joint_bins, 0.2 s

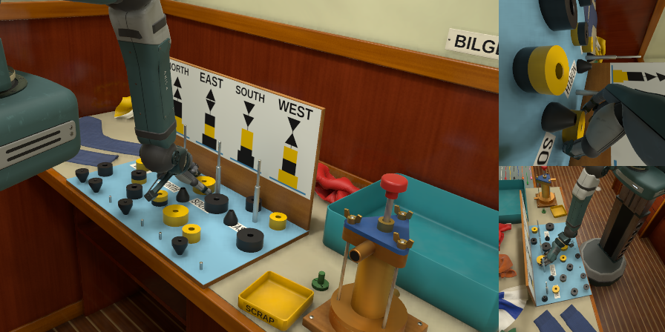R joints -7 86 82 -48 -54, 693 64 851, 58 -42 -70, 66 74 10, 34, tips 15 12 124, 15 78 126, 6 44 74. Torso joints 868. Camera -267 -483 1400, 83 37 -41, 43 -90 6

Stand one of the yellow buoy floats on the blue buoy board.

128 127 129 128 128 45 128 134 127 128 123 127 128 128 127 128
